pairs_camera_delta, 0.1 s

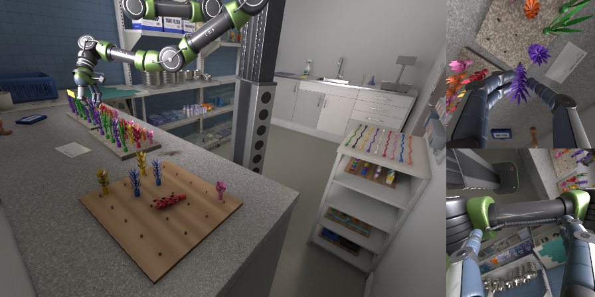R -230 -778 1014, -6 89 45, -91 14 -39, 126, tips 0 -75 146, 12 74 147, -12 74 147. L -570 -189 902, -6 89 46, -16 45 -88, 18, tips 0 18 146, 12 -17 146, -12 -18 147. Base. Camera 1324, 6 -89 -45

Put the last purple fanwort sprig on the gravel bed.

R: position x=+0 y=+0 z=+0 | L: position x=-2 y=+24 z=+13 rotation rx=+0.5 ry=-0.6 rz=+1.2 grip=-15 thumb thumb_x=+0 thumb_y=-6 thumb_z=-3 index index_x=+0 index_y=+5 index_z=-2 middle middle_x=+0 middle_y=+6 middle_z=-2 | base forward=+0 left=+0 turn_left=+0.0
